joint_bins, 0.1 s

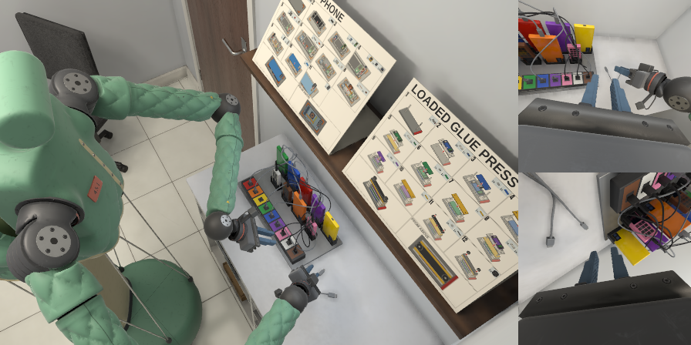R joints 48 51 -79 100 69 -23 -157, 773 -169 124, 44 63 -64, -47 77 44, 23. L joints 56 21 -88 121 7 -102 97, 632 -97 282, 76 2 -65, 9 -99 8, 23. Torso joints 916. Base. Camera 578 -699 1625, 3 54 -84, 100 -9 -3

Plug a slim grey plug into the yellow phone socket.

125 126 128 129 100 121 127 54 128 128 128 128 128 128 128 53 128 128 128 128
